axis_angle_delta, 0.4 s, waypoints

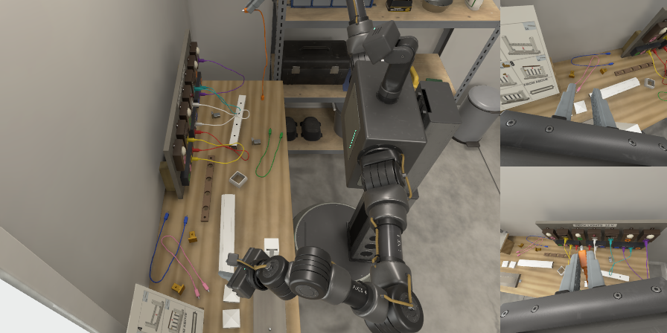R 506 -292 1408, 67 26 -69, 36 -93 -1, 12. L 491 544 1176, 64 -30 -71, -42 -91 0, 26. Base. Camera 399 877 2101, 5 -58 -81, -100 -9 0

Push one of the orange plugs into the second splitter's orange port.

right position: 2.7 -15.7 -4.8; rotation: -0.02 0.05 -1.00 14.9; gripper: 0.0
left position: 0.0 0.0 0.0
base: 0.0 0.0 0.0
